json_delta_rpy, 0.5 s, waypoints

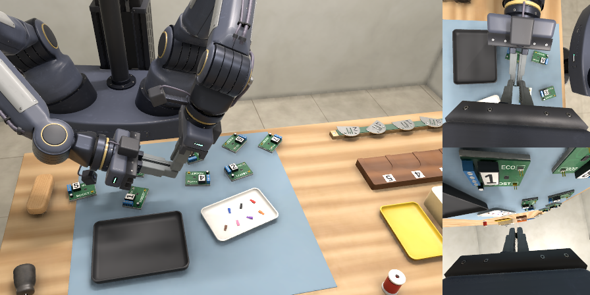R 461 203 79, -10 92 -38, -99 -8 7, 4. L 461 215 104, -3 -38 -93, -99 -7 7, 13. Camera 1014 278 636, -75 3 -67, 1 100 4

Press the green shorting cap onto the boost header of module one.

{"right": {"position": {"x": -0.3, "y": 0.2, "z": -0.4}, "grip": 0.18}, "left": {"position": {"x": 0.0, "y": -1.4, "z": -3.2}, "rotation": {"roll": 0.1, "pitch": -0.1, "yaw": 0.2}, "grip": 0.00}}
